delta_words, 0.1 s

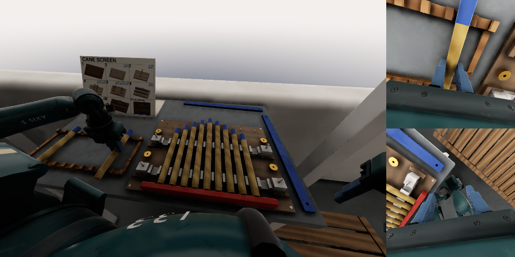R 335 287 78, -1 100 0, 69 1 -72, 61. L -298 395 323, 0 100 -1, 99 0 -12, 20. Base. Head 22 42. Camera 424, 0 67 74, 100 0 0

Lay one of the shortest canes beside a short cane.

R right 0 L right 7 up 38 tipaway 0 close 20 B500500500
